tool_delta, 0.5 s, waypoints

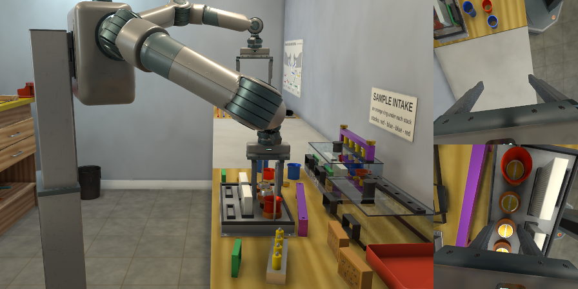R 157 441 1233, 0 100 0, -100 0 0, 64. L 168 156 1890, 0 100 0, -100 0 6, 128. Base. Camera 483, 0 22 98, 100 0 0

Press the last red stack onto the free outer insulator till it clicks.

R496494472500500500500 L500500500 B500500500
